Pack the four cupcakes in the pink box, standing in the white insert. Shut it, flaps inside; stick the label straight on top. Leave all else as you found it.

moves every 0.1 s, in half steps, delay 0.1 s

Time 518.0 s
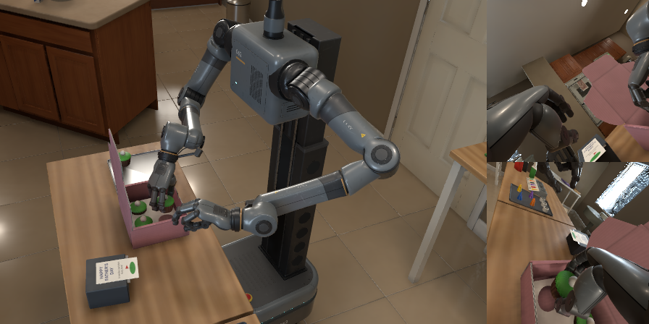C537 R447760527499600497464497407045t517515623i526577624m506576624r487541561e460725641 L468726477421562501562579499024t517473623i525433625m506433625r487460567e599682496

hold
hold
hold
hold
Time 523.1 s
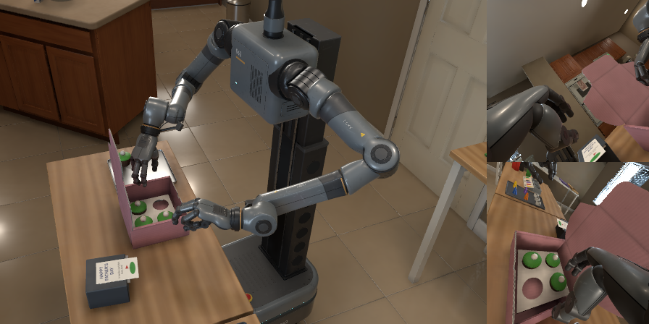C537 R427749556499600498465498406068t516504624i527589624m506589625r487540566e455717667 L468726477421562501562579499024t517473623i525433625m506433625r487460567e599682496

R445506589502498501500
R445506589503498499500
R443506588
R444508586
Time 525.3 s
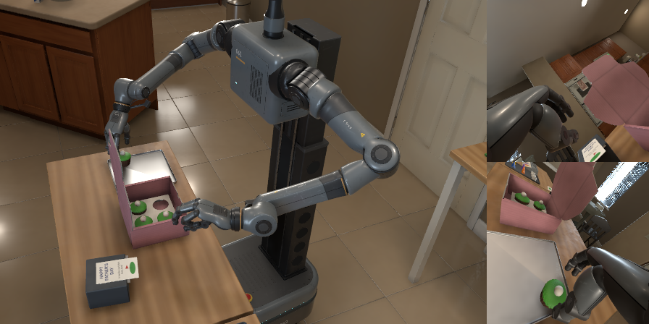C537 R394761608500600500467500406068t516504624i527589624m506589625r487540566e459695696 L468726477421562501562579499024t517473623i525433625m506433625r487460567e599682496

R502522501
R503542504
R501544503
R500534500
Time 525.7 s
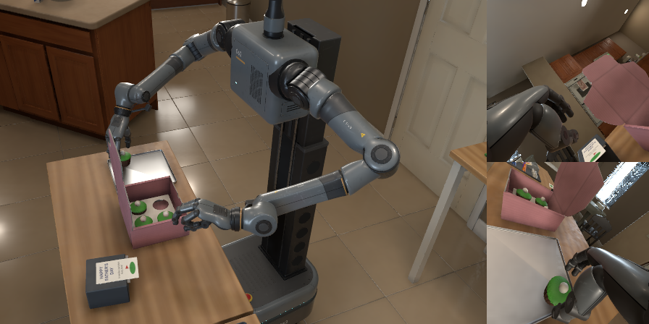C537 R394768608500600500467500406068t516504624i527589624m506589625r487540566e460698695 L468726477421562501562579499024t517473623i525433625m506433625r487460567e599682496

R502530501
R502524501
R500514500
R500504500
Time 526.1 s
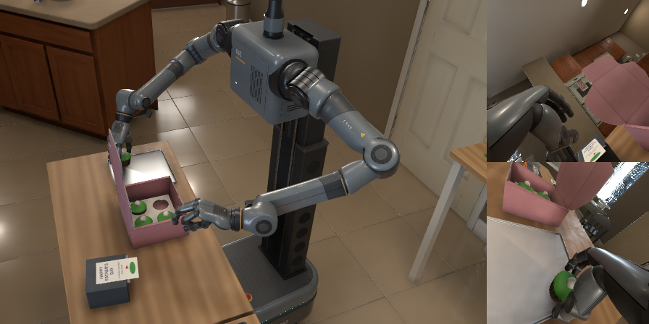C537 R395773608500600500467500406068t516504624i527589624m506589625r487540566e460700693 L468726477421562501562579499024t517473623i525433625m506433625r487460567e599682496

hold
R500500500t500502500i500496500m500497500
Rt500504500i499494500m500495500
Rt500504500i499494500m500495500
Rt500504500m500495500
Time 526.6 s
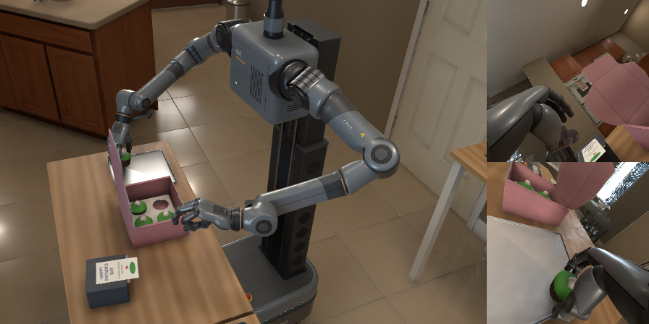C537 R395773608500600500467500406062t516506624i527584624m506586625r487540566e460700693 L468726477421562501562579499024t517473623i525433625m506433625r487460567e599682496

Rt500504500m500497500
Rt500502500i500498500
Rt500503500i500498500m500498500r500500498
Rt500501500i500499500m500499500r500500501
Rt500502500i500497500m500497500r500500501
Rt500504500i500495500m500495500r500500501
Rt500505500m500495500
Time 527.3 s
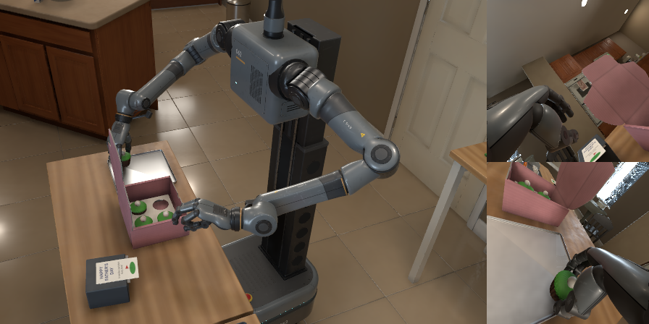C537 R395773608500600500467500406052t517511624i527580624m506580625r487540567e460700693 L468726477421562501562579499024t517473623i525433625m506433625r487460567e599682496

Rt500499500i500501500m500495500
Rt500502500i500499500m500499500
Rt501505500m500499499r500500498
Ri500498500r500500497
Ri500498500r500500497
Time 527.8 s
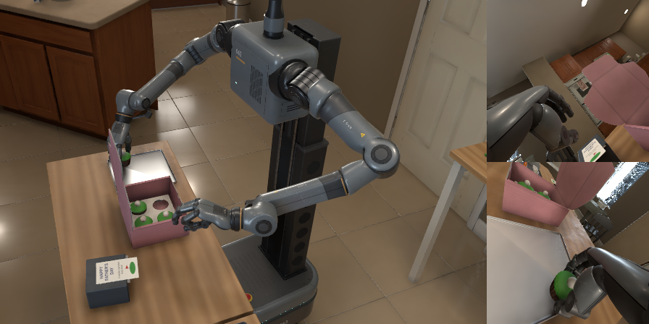C537 R395773608500600500467500406049t517513624i526579625m506578624r487540565e460700693 L468726477421562501562579499024t517473623i525433625m506433625r487460567e599682496

Ri500497500m500498500r500500497
hold
Rt500504500r500501498
R500494500
R500464500
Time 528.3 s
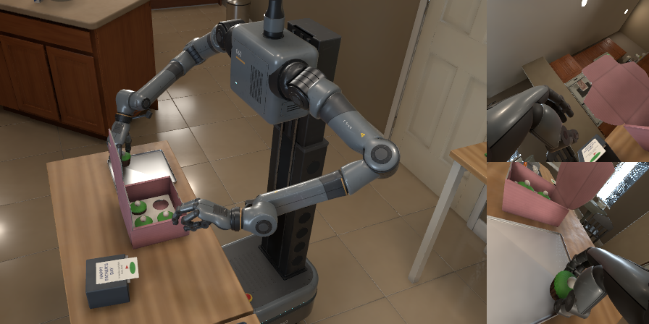C537 R395773608500600500467500406048t517513624i526578625m506577625r487541562e460700693 L468726477421562501562579499024t517473623i525433625m506433625r487460567e599682496

R500432500
R502418496
R508420488
R524436465
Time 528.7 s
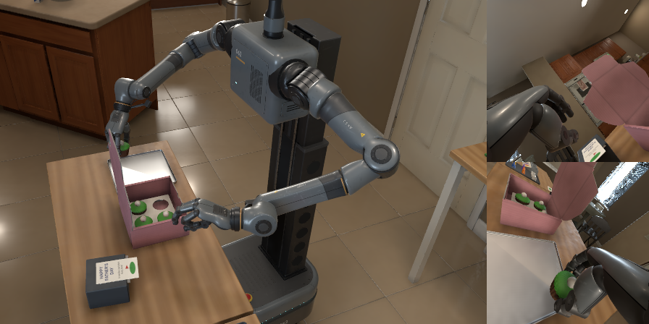C537 R395757607500600500467500406047t517513624i526578625m506577625r487541561e459693697 L468726477421562501562579499024t517473623i525433625m506433625r487460567e599682496

R540456442
R551476425
R555490418i500497500m500497500
R557498417
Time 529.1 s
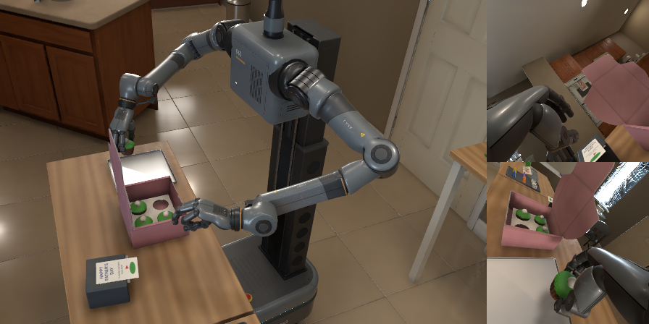C537 R406750592500600500467500406047t517514624i526577625m506577625r487541561e457698693 L468726477421562501562579499024t517473623i525433625m506433625r487460567e599682496

R557496417
R557494417
R556492419t500505499
R559488418
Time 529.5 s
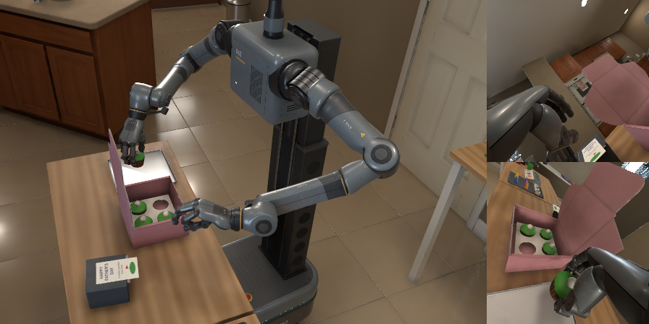C537 R418749574500600500467500406046t517514624i526577625m506576625r487541561e455708681 L468726477421562501562579499024t517473623i525433625m506433625r487460567e599682496

R559486418
R559486418
R555490420
R554500424
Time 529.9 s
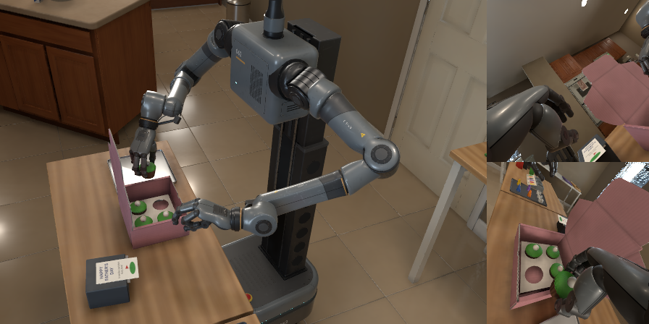C537 R431747556500600500467500406045t516514623i526577625m506576625r487541561e453715666 L468726477421562501562579499024t517473623i525433625m506433625r487460567e599682496

R551516434
R536538460
R520556483
R508564497
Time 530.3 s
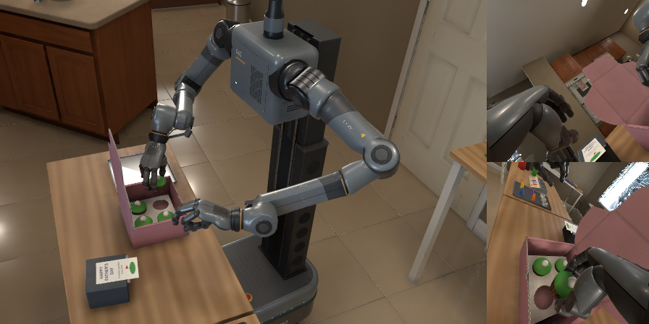C537 R439754546500600501467500406045t516514623i526577625m506576625r487541561e456720657 L468726477421562501562579499024t517473623i525433625m506433625r487460567e599682496

R505562503
R503538504
hold
R500500500
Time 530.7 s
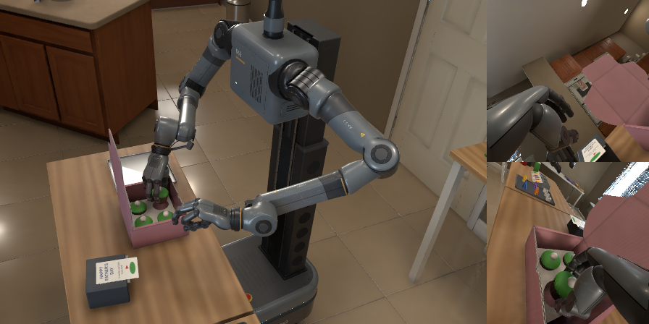C537 R440763546500600500467500406045t516515623i526577625m506576625r487541561e458722658 L468726477421562501562579499024t517473623i525433625m506433625r487460567e599682496

hold
R500502500
R498516499
R498528499
R498528499
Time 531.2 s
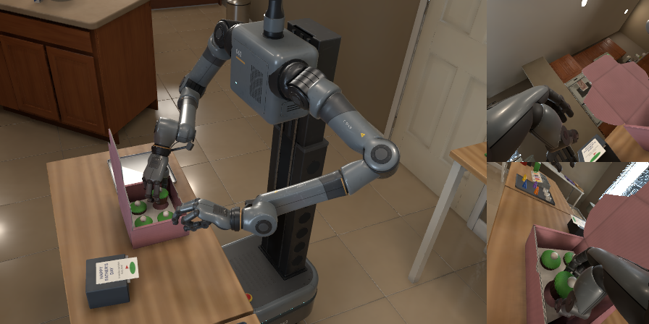C537 R439766546500600500467500406045t516515623i526577625m506576625r487541561e459722658 L468726477421562501562579499024t517473623i525433625m506433625r487460567e599682496

R500522500
R500518500
R500518500
R500510500
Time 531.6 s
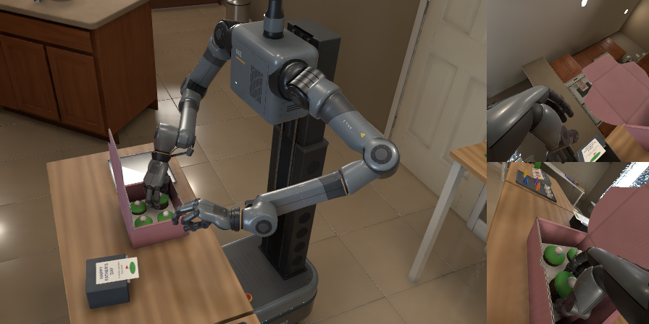C537 R439771546500600500467500406045t516515623i526577625m506576625r487541561e460723658 L468726477421562501562579499024t517473623i525433625m506433625r487460567e599682496

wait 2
Rt500501500i500499500m500499500
Rt500499500i500499500m500499500
Ri500501500m500501500
R502500501t500499500i500502500m500502500
Rt500498500i500503500m500503500
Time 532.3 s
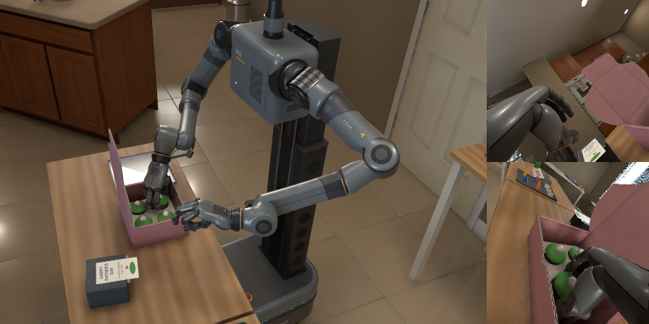C537 R439771546500600500467500406046t516513623i526577625m506576625r487541561e460723658 L468726477421562501562579499024t517473623i525433625m506433625r487460567e599682496

Rt500497500i500503500m500503500
Rt500491500i501509500m500510500r500499502
Rt500491500i501509500m500510499r500499504
Rt501495500r500499504
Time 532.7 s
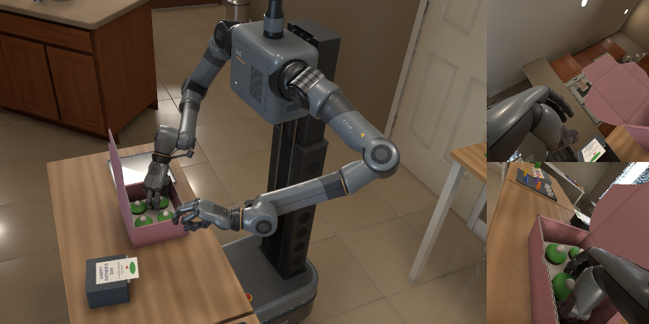C537 R439771546500600500467500406060t516507623i527584625m506584625r487541562e461723658 L468726477421562501562579499024t517473623i525433625m506433625r487460567e599682496

Rr500500503
hold
Rt500501500r500500501
R499500502
R501498503
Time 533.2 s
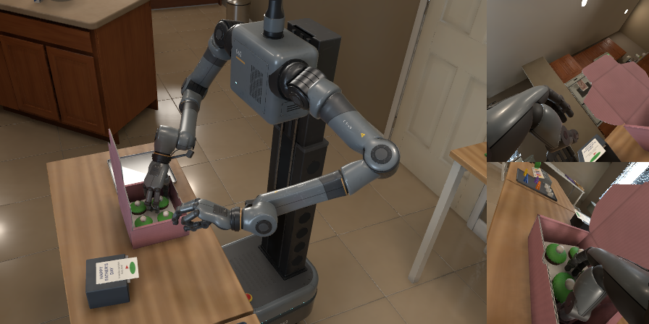C537 R439771546500600500467500406067t517505623i527588625m506589624r487540566e461723658 L468726477421562501562579499024t517473623i525433625m506433625r487460567e599682496

hold
hold
R500492500
R500478500
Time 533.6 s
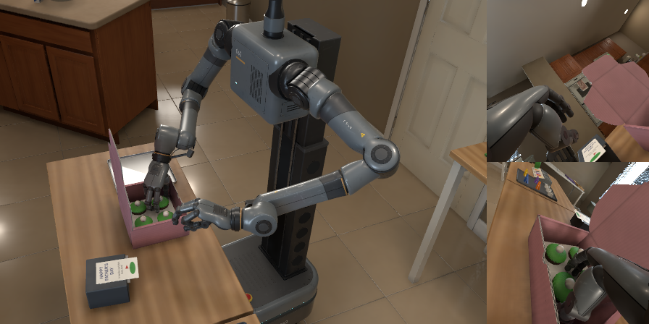C537 R439771546500600500467500406067t517505623i527588625m506589624r487540566e460723658 L468726477421562501562579499024t517473623i525433625m506433625r487460567e599682496

R500458500
R498438499
R493420501499502502500
R488410505496506503500
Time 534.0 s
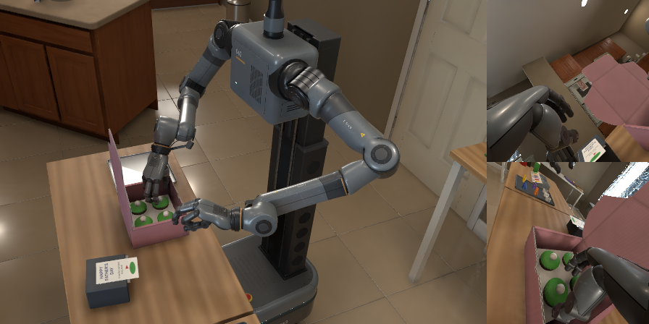C537 R439758546499600499466499406067t517505623i527588625m506589624r487540566e458721658 L468726477421562501562579499024t517473623i525433625m506433625r487460567e599682496

R481420520492510507500t500495500i500505500m500505500
R475442537487518512500t500489500i501510500m500510500
R474466547484524514500
R472478551480524517500
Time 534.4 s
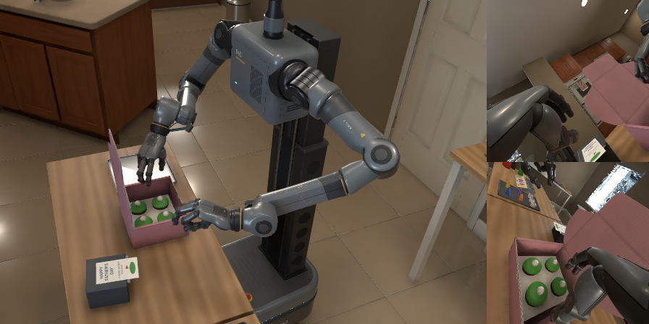C537 R434744553491599491455488411085t517496623i528597625m506597624r487540566e460720666 L468726477421562501562579499024t517473623i525433625m506433625r487460567e599682496

R472484551482524518500 L486486515498500504500
R473488549483526516500 L460464540498500508500
R471488550480526517500 L440448557498500508500
R471488550480524517500 L435444564498498508500
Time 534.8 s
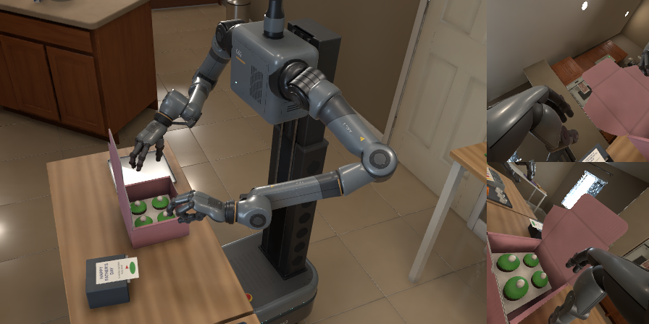C537 R427740563476595480442469424088t517494623i528598625m506599624r487540566e473721677 L461720484419558501558581498024t517473623i525433625m506433625r487460567e598691500

R467486548480524517500e563500536 L434442565497498510500
R462484544479524516500 L437442564498498508500
R455482540477522515500 L437444564500496504500
R448482537475520514500 L440446562499492502500
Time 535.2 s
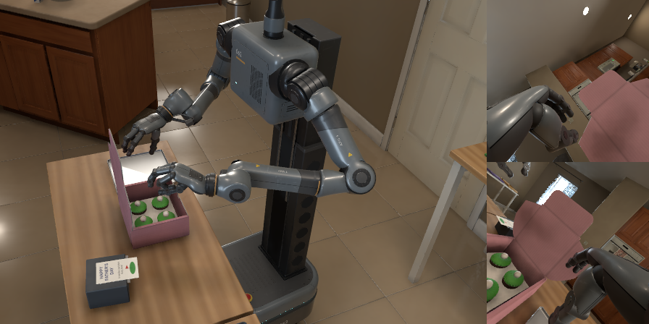C537 R418736573461587470435451442088t517494623i528598625m506599624r487540566e487721683 L447707498416554498554584498024t517473623i525433625m506433625r487460567e586716514

R438480530474518512500 L445450562501490498500
R428476522470516510500 L448454559501488494500
R418474513469512509500 L450458555503486490500
R410474502468506506500 L453458555504482488500e399528573
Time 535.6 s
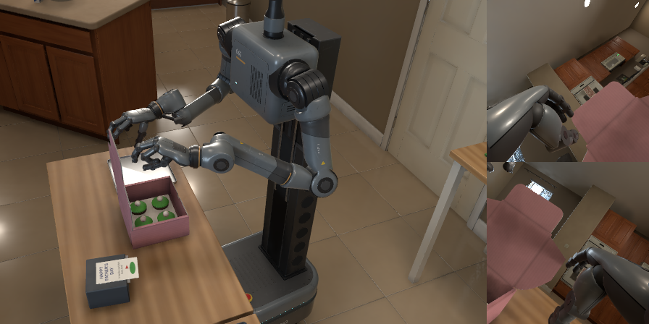C537 R402731578450576458434435462088t517494623i528598625m506599624r487540566e494725678 L435696510419557491557582504024t517473623i525433625m506433625r487460567e563731535

R405470493466502505500 L453460555505480485500e405514547
R403470489466502505500 L452458556506480483500e403504525
R426478492474502503500 L465466543504484488500e426498510
R466490496 L487484518500492496500e469498500
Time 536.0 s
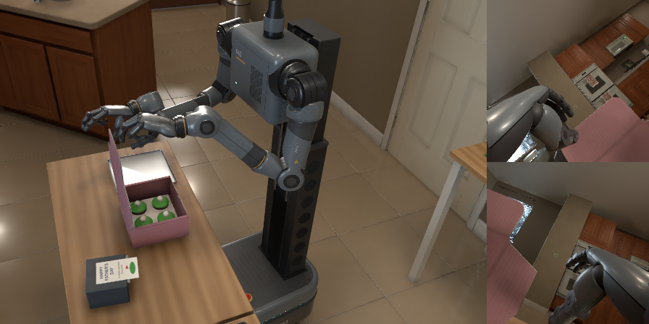C537 R383725576448563442435427479088t517494623i528598625m506599624r487540566e488729667 L426689521427566483565575516024t517473623i525433625m506433625r487460567e543733542

Le494498499
R505496498499500502500
R504498500 L503500499500500500500
hold
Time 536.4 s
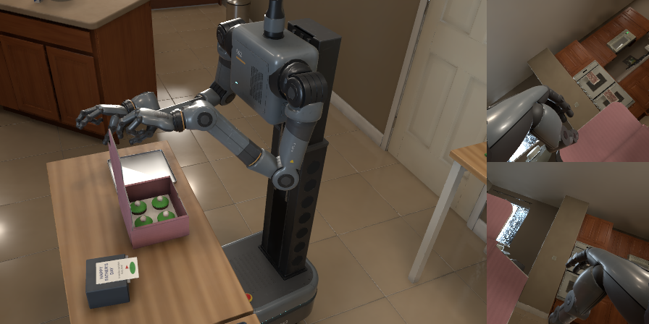C537 R382724575447562441436426480088t517494623i528598625m506599624r487540566e488729666 L426688521428567482565575516024t517473623i525433625m506433625r487460567e543733542

hold
hold
Le502500492
Le509496460
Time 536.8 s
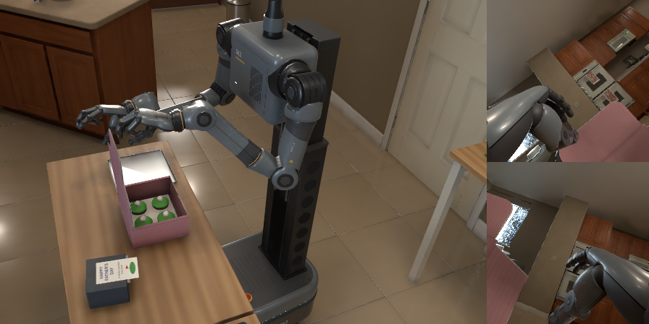C537 R382724576447562441436426480088t517494623i528598625m506599624r487540566e488730666 L426688521428567482565574516024t517473623i525433625m506433625r487460567e543733541

L501500498e513492428
Le516484414
L500500496500498500500e516478414
Le513472415
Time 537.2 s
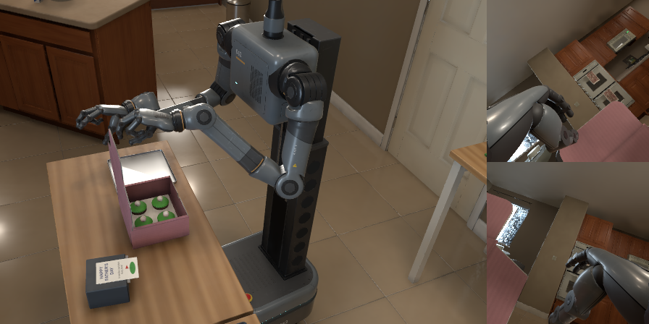C537 R382724575447562441436426480088t517494623i528598625m506599624r487540566e488729666 L426688521428567482565574516024t517473623i525433625m506433625r487460567e546730524

Le512466417
L500498500e512460419
L499498497499500502500e510456422
Le509450424
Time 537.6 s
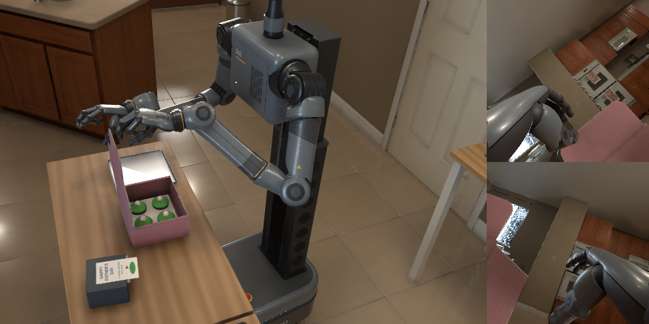C537 R382724576447562441436426480088t517494623i528598625m506599624r487540566e488729666 L426688522428567482565574516024t517473623i525433625m506433625r487460567e548721507

L499500497e506446429
L487510496e495464455
R500500500 L467526495e482492491
L457534496e478506509
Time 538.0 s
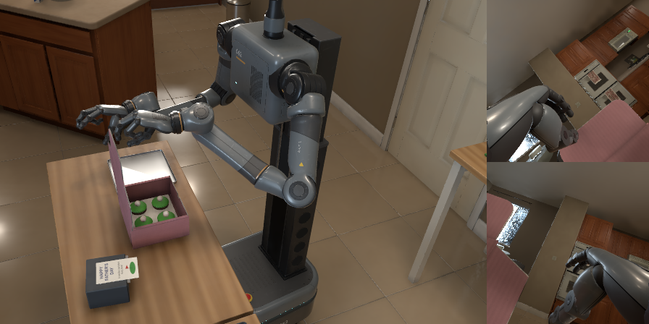C537 R382724575447562441436426480088t517494623i528598625m506599624r487540566e488730666 L422691521428567482565574516024t517473623i525433625m506433625r487460567e547714497

L462532496e480510513
L475532496500500504500e496516516
L492534498498500508500e514522525
L507534504496500513500
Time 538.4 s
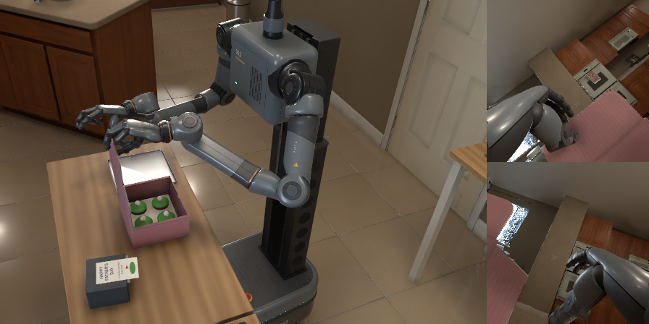C537 R382724575447562441436426480088t517494623i528598625m506599624r487540566e488729666 L416698520426565482563576516024t517473623i525433625m506433625r487460567e546717501

L517530511495500520500
L524524514494502526500
L530516515493502532500e556536566
L534514517492500534500e550518538
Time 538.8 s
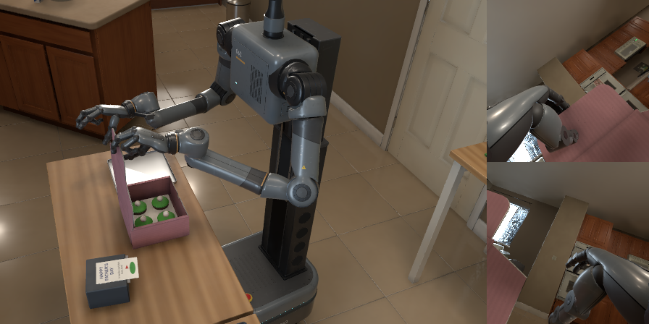C537 R382724576447562441436426480088t517494623i528598625m506599624r487540566e488729666 L421702522415549479547587512025t517474623i525432625m506433625r487460567e556725514

L530518515493500532500t499500501e539496502
L525520513493502532500i500502499
L521520513489502535500
L519524512489504535500i500506499
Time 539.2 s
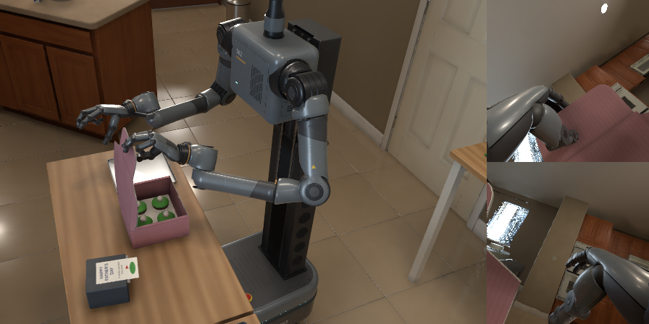C537 R383724575447562441436426480088t517494623i528598625m506599624r487540566e488729666 L427705525406525475524597506027t516474624i526428625m506433625r487460567e562722510

L519532512492504530500
L517542511494502521500i499509499
L510552507t501500500i499511499
L502560501i499514498
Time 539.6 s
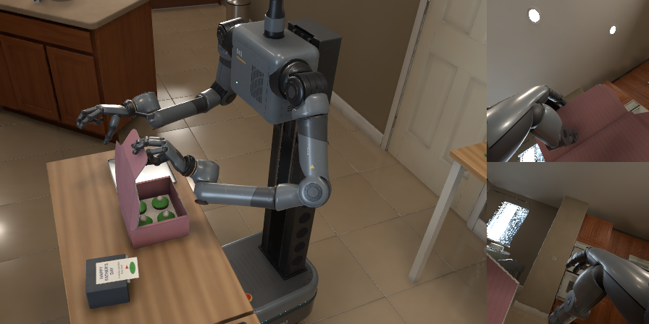C537 R383724576447561441436426480088t517494623i528598625m506599624r487540566e488729666 L431712528403508476508600502027t516474624i526428625m506432625r487460566e561720507

L496554494501500489500i499512498
L493550487504500482500i499511498
L486542484505500480500i499510498m500503499
L484532483504500484500
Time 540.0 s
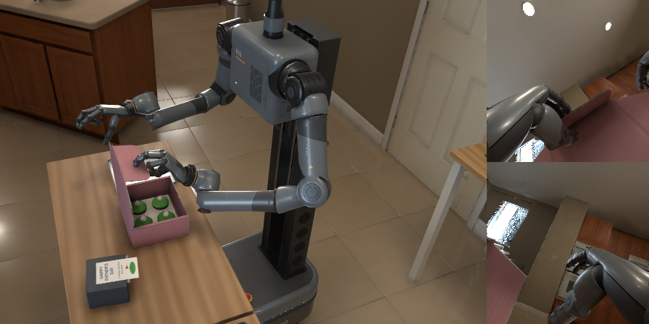C537 R382724576447562441436426480088t517494623i528598625m506599624r487540566e488729666 L430722527404518477518598505023t517474624i525436625m506432625r487460566e561720507

L488516487i500505498
Lm500502499e502504505
L497502496501498498500i500501499
Li500499500
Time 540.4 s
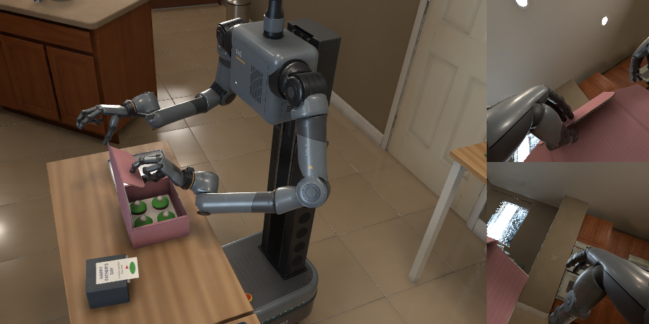C537 R382724576447562441436426480088t517494623i528598625m506599624r487540566e488729666 L428725525405522477521598505022t517474624i525438623m506432625r487460566e561721508

Lm500503499
Li500498501
Li500498501
L506496501i500498501m500504499
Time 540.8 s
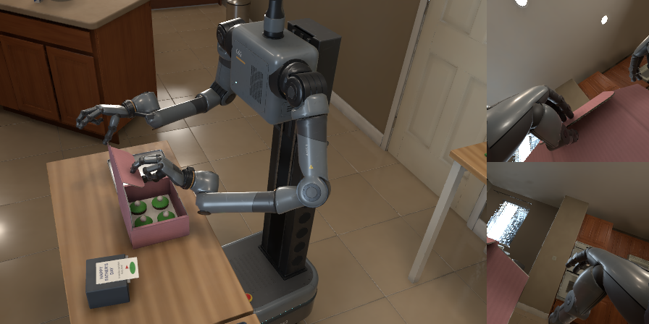C537 R382724575447562441436426480088t517494623i528598625m506599624r487540566e488729666 L428725525405522477521598505023t517474624i525436624m506432625r487460566e561721508

L527484509501500498500i500498501
L547472519501500494500i500498500
L557464524502500492500
L556458517503496495500t500503500i500495500m500499500
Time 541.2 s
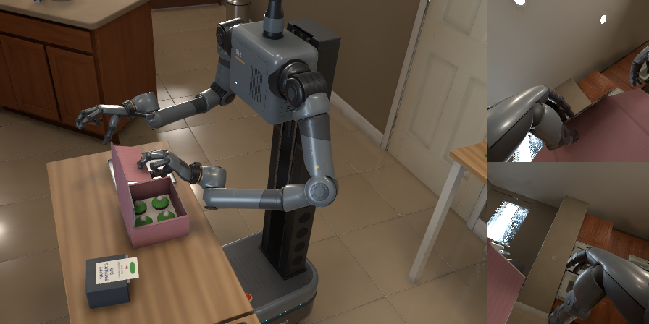C537 R382724575447562441436426480088t517494623i528598625m506599624r487540566e488729666 L437720529406526477525597506023t517473624i525433625m506434624r487460566e570719509

L541448494501486494500t500509500i501491500m500491500
L517442466501478494500t500514500i501486500m500483500
L487444440500472496500t500517500i502484500m500481500
L470448422498468495500t500518500i502483500m500481500
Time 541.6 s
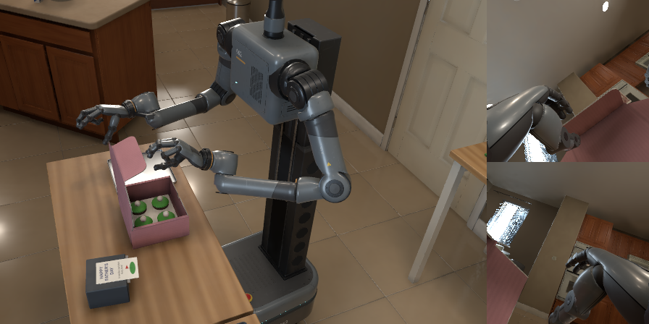C537 R382724575447562441436426480088t517494623i528598625m506599624r487540566e488729666 L442708522412530464529595510051t517487624i527419625m506419624r487460566e576722516

L468456412500468491500t500518499i502483500m500483500
L470466409504468487500t500513499i501488500m500488500
L471476405507470481500
L473486406510474476500t500503500
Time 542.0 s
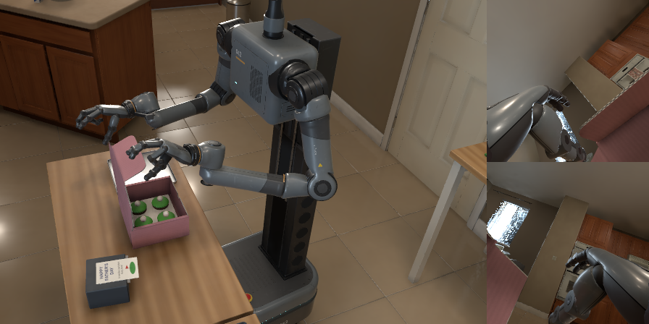C537 R382724575447562441436426480088t517494623i528598625m506599624r487540566e488729666 L435701501426540446535592520086t517504623i528402625m506402625r487460566e565729527

L476500410512480472500e439508496
L479514416515488470500e451494464
L481526426518496469500e464484446
L481534435520504470500
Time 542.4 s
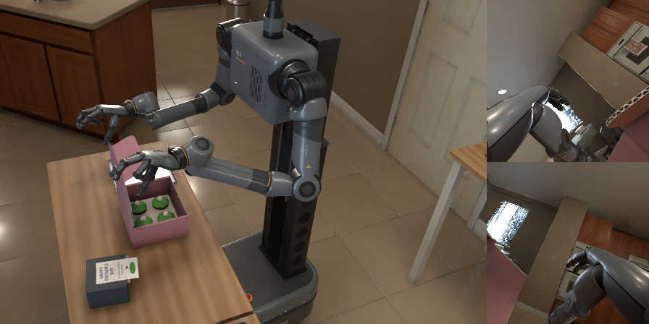C537 R382724575447562441436426480088t517494623i528598625m506599624r487540566e488729666 L431704483441560446551579533088t517505623i528402625m506401624r487460566e555729522

L481538444521512472500
L482542455522518478500
L483544467522524487500
L483542471521528493500
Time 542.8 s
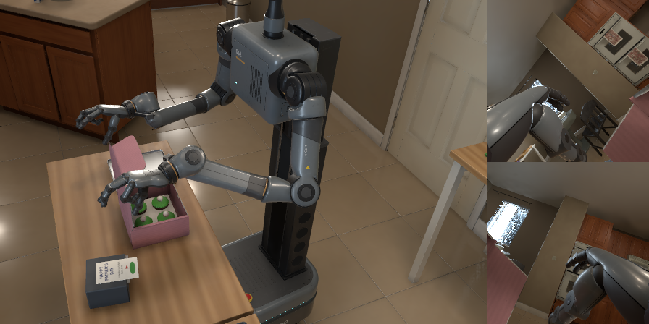C537 R382724575447562441436426480088t517494623i528598625m506599624r487540566e488729666 L427714474446577465568564535088t517505624i528402625m506401624r487460566e554722508

L485538477521528502500
L490532479521526511500
L495526479520522519500
R496498494 L500518478519518525500
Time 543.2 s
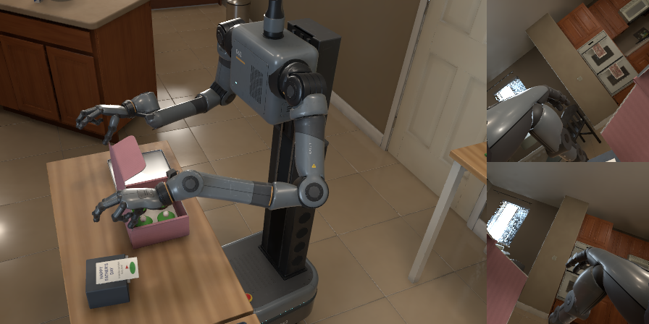C537 R382724575447562441436426480088t517494623i528598625m506599624r487540566e488729666 L424721470436576488570564531088t517505624i528401625m506401624r487460566e558716501

R487494478 L503512477517512529500
R480492463 L498508486513508529500
R485494454 L486506511510504521500
R492496458 L477504529505502512500
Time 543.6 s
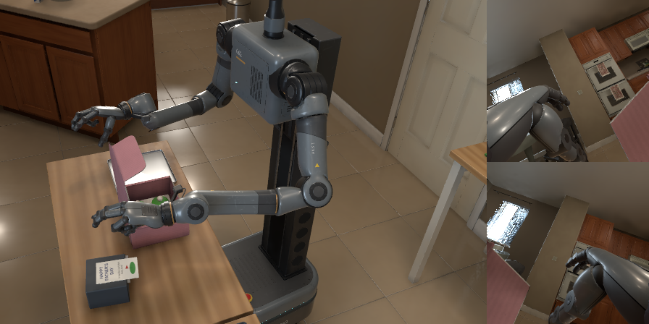C537 R379723568448562441436426480088t517494623i528598625m506599624r487540566e483730660 L423722468422563500559573534088t517505624i528402625m506401624r487460566e558718503

R497496479 L485500521
hold
hold
hold
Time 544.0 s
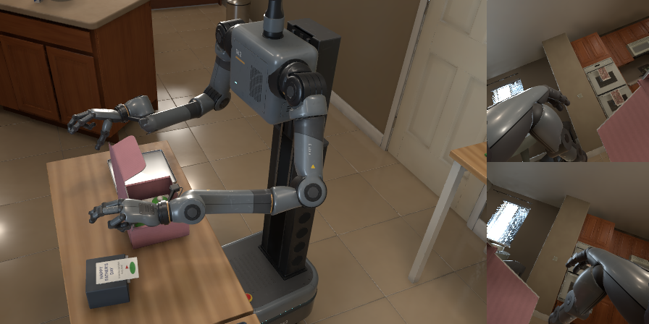C537 R379722566447562441436426480088t517494623i528598625m506599624r487540566e482731658 L421722471421561500558574534088t517505624i528402625m506401624r487460566e556720506

R510506485e505504489 L496500518
R520510474e516508477 L491502536
R528508480e528508480 L501500538
R535502493e532504494 L514498534
